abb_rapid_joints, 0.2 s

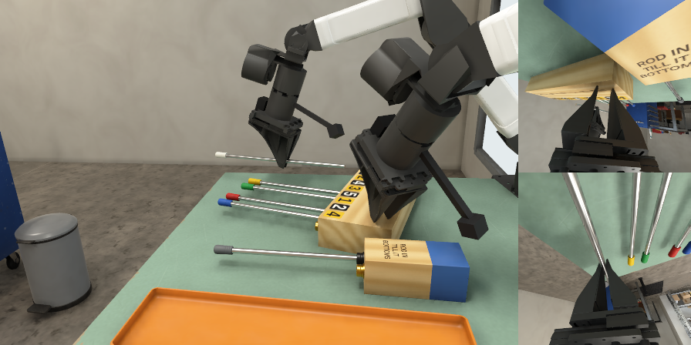R joints -7 39 67 54 93 16, 537 -353 56, 33 -9 -94, 38 92 5, 7. L joints 48 26 91 26 81 -12, 381 -77 63, 29 -54 -79, 88 47 1, 22. Camera 494 493 331, 11 -94 -33, -99 -9 -5
T_ROB_R: MoveAbsJ [-6.8,38.8,67.3,54.1,92.7,15.7], vmax, fine, tool0;
T_ROB_R: g_MoveTo 7.1;
T_ROB_L: MoveAbsJ [47.6,26.1,91.1,25.5,81.3,-11.8], vmax, fine, tool0;
T_ROB_L: g_MoveTo 22.2;

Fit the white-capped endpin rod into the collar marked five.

T_ROB_R: MoveAbsJ [-3.4,40.4,64.6,54.2,91.5,19.8], vmax, fine, tool0;
T_ROB_R: g_MoveTo 0.0;
